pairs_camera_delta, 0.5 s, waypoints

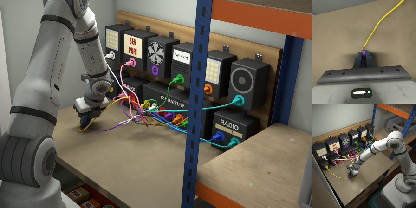R -260 63 1468, -34 63 70, 78 -22 58, 11. Camera 667, 4 -92 -40

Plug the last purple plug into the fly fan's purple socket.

position x=+1 y=-26 z=-11 rotation rx=+0.0 ry=+0.0 rz=+0.0 grip=-11
